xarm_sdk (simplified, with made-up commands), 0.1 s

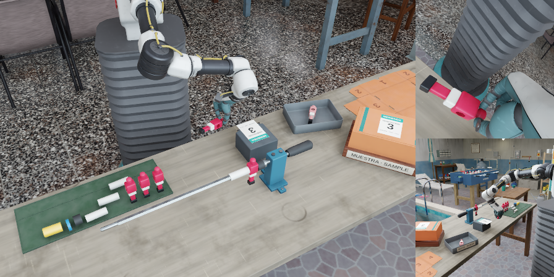R 243 -436 103, -2 -8 -100, -47 88 -6, 6, tips 15 31 124, 16 59 125, 6 44 66, -10 41 58, -21 40 52. Base. Camera 23 -1589 1060, 10 74 -67, 99 -16 -2
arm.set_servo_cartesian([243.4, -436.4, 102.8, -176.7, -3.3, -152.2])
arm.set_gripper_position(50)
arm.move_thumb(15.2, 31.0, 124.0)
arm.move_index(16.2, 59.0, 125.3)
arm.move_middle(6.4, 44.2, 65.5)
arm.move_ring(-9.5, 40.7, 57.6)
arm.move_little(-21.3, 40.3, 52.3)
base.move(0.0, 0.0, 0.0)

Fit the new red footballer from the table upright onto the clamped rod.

arm.set_servo_cartesian([252.1, -447.2, 108.4, -172.4, -6.3, -159.9])
arm.set_gripper_position(0)
arm.move_thumb(17.1, 46.9, 119.1)
arm.move_index(18.6, 43.3, 119.2)
arm.move_middle(6.4, 44.7, 63.5)
arm.move_ring(-9.6, 40.9, 57.1)
arm.move_little(-21.1, 40.6, 51.1)
base.move(0.0, -0.1, 0.0)
